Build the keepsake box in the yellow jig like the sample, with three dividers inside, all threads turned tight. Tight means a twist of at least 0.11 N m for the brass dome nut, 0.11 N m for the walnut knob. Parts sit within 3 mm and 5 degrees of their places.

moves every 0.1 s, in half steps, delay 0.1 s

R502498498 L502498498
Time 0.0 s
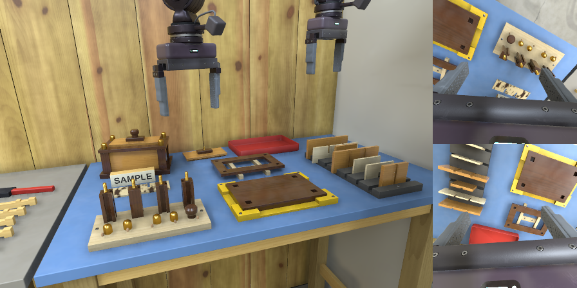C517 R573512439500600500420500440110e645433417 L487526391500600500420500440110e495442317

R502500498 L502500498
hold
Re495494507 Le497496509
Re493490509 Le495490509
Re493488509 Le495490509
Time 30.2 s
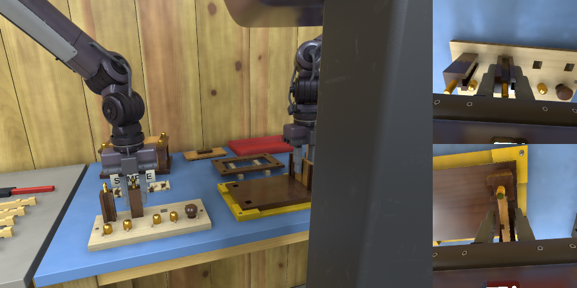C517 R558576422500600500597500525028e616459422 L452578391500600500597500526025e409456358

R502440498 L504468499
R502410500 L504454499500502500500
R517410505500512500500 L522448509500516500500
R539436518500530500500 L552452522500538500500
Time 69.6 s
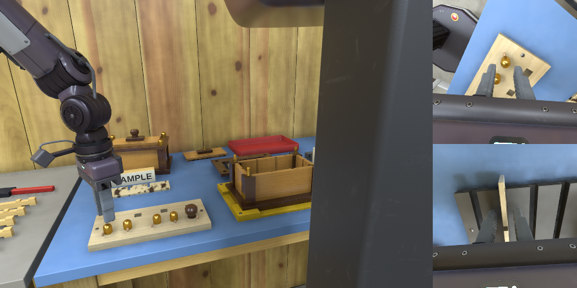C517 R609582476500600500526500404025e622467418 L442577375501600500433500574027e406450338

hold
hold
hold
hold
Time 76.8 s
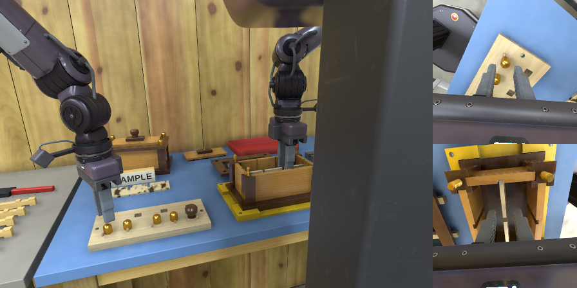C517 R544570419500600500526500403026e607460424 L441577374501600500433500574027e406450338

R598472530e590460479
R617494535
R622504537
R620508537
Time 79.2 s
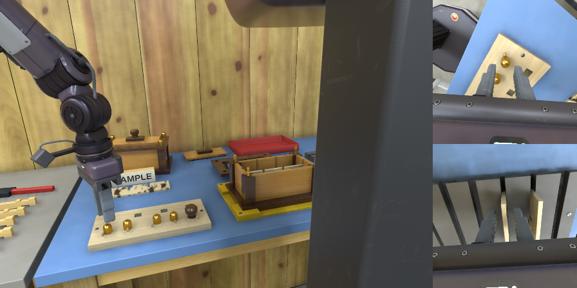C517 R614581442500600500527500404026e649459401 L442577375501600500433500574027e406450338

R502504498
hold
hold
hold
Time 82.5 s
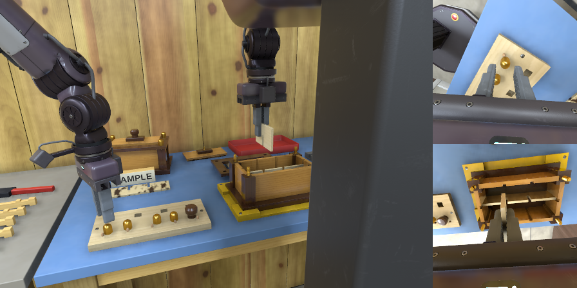C517 R528549418500600500597500525005e594447426 L441577374501600500433500574027e406450338

hold
hold
hold
hold
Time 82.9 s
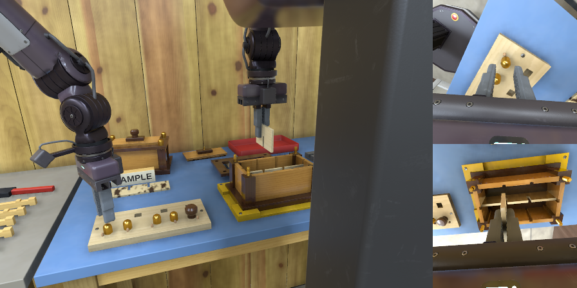C517 R528549418500600500597500525005e594447427 L441577374501600500433500574027e406450338

R504526499
R502550502
R502552500
R502542500
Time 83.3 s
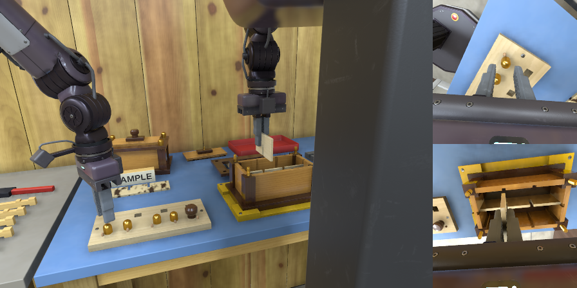C517 R528556419500600500597500525005e593451426 L442577374501600500433500574027e406450338

R502532498
R502522498502500500500
R504512497
hold
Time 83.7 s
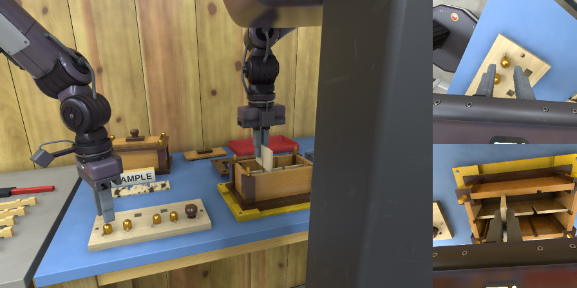C517 R528563419500600500597500525005e591455426 L441577374501600500433500574027e406450338

hold
hold
R502504498
R502510498
R502518500
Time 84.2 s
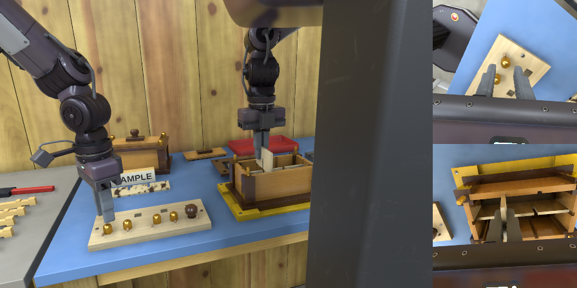C517 R528564419500600500597500525005e591456426 L441577374501600500433500574027e406450338

R502524500
R502528498
R502526498
R502522498
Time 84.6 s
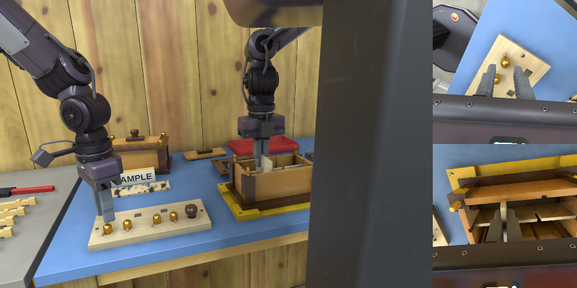C517 R528570419500600500597500525005e590459425 L441577374501600500433500574027e406450338

R502518498
R502510498
hold
hold
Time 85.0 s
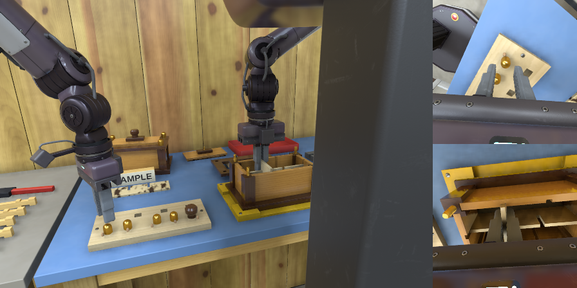C517 R528573419500600500597500525005e589462425 L442577374501600500433500574027e406450338

R502508498
R502516498
R502520498
R502518498
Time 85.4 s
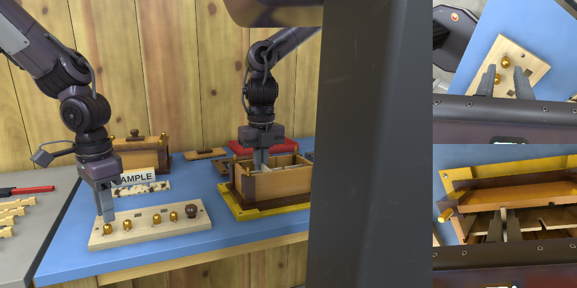C517 R528576419500600500597500525005e588463424 L441577374501600500433500574027e406450338

R502514498
R502510498500500500521
R502506498
hold
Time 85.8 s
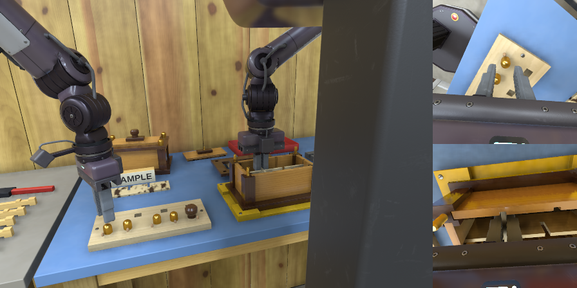C517 R528579419500600500597500525005e588465424 L441577374501600500433500574027e406450338

hold
hold
hold
hold
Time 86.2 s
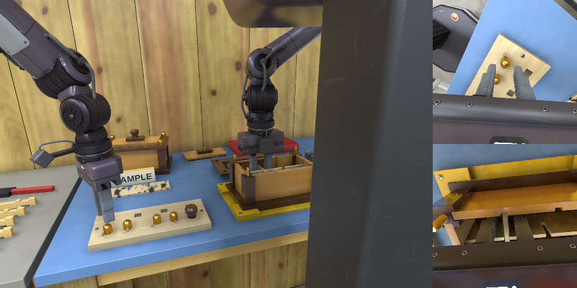C517 R528579419500600500597500525026e587466424 L441577374501600500433500574027e406450338

hold
R502480500
R502456500e503470508
R502426498e508452511
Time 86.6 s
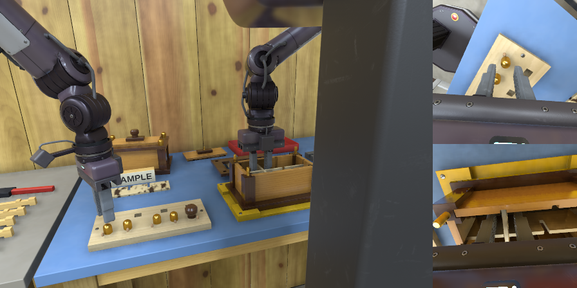C517 R528576419500600500597500525026e588465424 L441577374501600500433500574027e406450338

R506406497500502500500
R533418501500514500500
R562444506500528500500
R593476511498544500500
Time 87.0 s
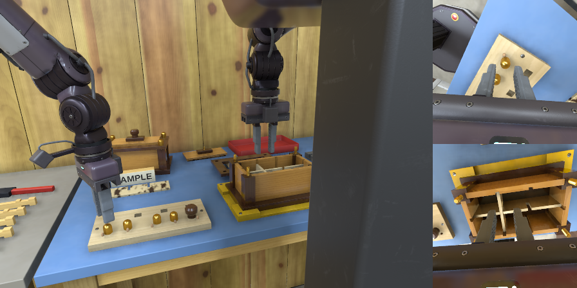C517 R532559419500600501598500517026e594454426 L441577374501600500433500574027e406450338

R616500513498556500500
R626512514500560500500e611500471
R626514514500560500500e609496462
R622514514500560500500
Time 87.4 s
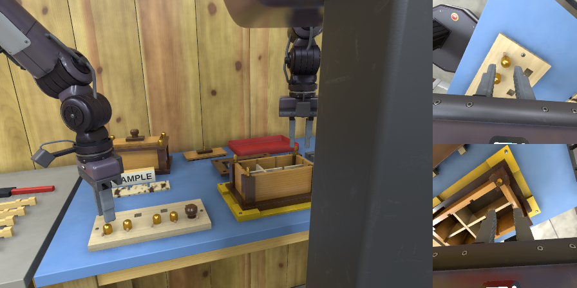C517 R557559423500600500597500475026e618452422 L442577375501600500433500574027e406450338

R622514514500562500500
R622514512500560500500
R624514514500560500500
R624514516500560500500e570494432
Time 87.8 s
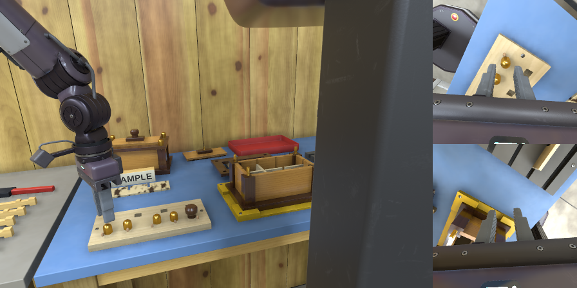C517 R584562426500600500575500434026e641452409 L441577374501600500433500574027e406450338

R622516514500560498500e558494436
R612514514500556500500e547498440
R599516512500548500500e535496452
R570516509500534500500e516504473
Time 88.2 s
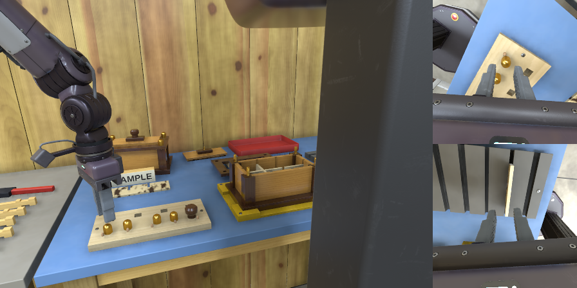C517 R610565430500600500539500408026e656451394 L442576374501600500433500574027e406450338

R539514504500520498500e508502488
R514508502
hold
R500498498
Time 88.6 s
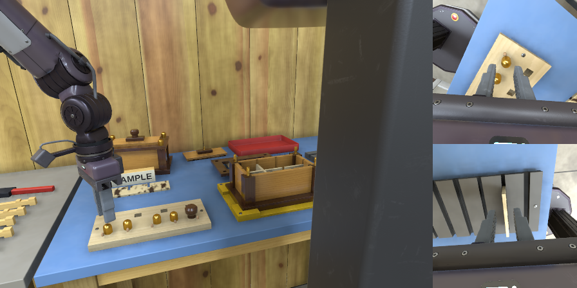C517 R618568431500600500526500404026e658452390 L442577374501600500433500574027e406450338

hold
hold
hold
R500514498
R498530498502500502500
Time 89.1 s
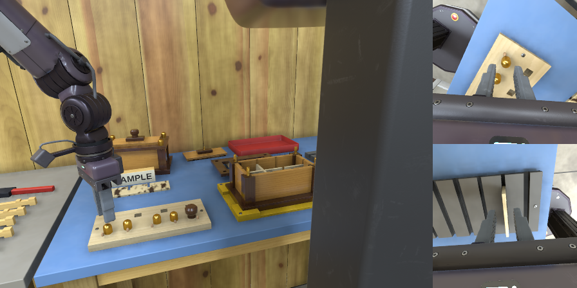C517 R618568431500600500527500404026e658451389 L442576374501600500433500574027e406450338

R497546496
R500556498
R500550498
R500536498500500500474e489528508
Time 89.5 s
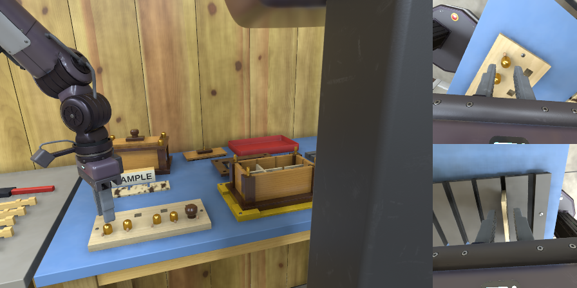C517 R617579431500600500527500404026e655456393 L442577374501600500433500574027e406450338

R500518498
R501504496
hold
hold
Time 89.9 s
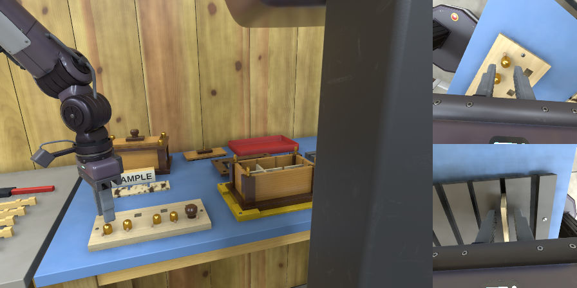C517 R617583431500600500527500404025e654459394 L442577374501600500433500574027e406450338

hold
hold
hold
R502496498
R502488498
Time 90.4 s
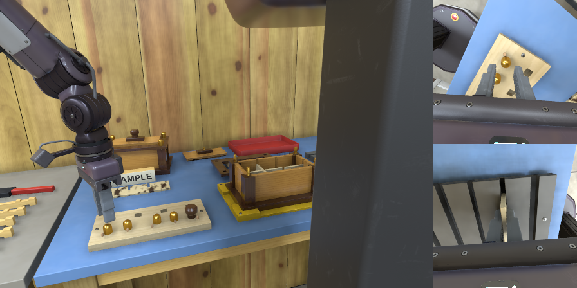C517 R617583431500600500527500404005e654459393 L442577374501600500433500574027e406450338

R500478498
R500468498
R496460499500498500500
R477448496500486500500
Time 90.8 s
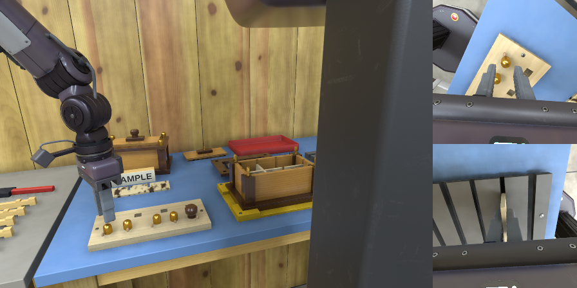C517 R617578431500600501527501404005e656457392 L442577374501600500433500574027e406450338

R452436494500472500500
R425434490500456500500
R405436487500446500500e473480543
R398438486500440498500
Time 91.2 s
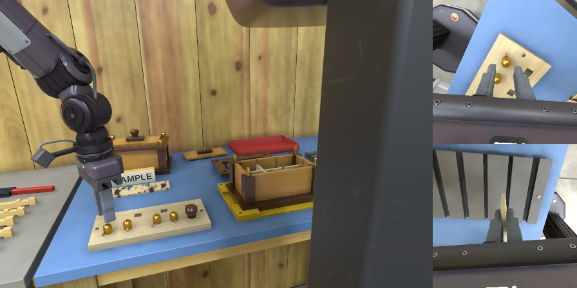C517 R607565430499600501546501411005e656453392 L442576374501600500433500574027e406450338

R396440487500438498500
R396442487500440500500
R396440485500438500500
R398440484498438500500e425474563
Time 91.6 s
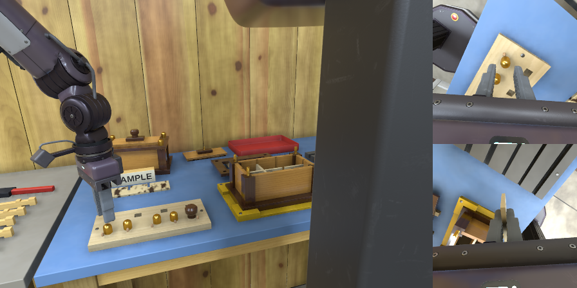C517 R584552427500600501581501442005e646449405 L441577375501600500433500574027e406450338

R398440486498440500500e420466558
R396440487500440500500e410460554
R398446484500440500500e402448547 Le500504502
R407468487500444500500e409460537
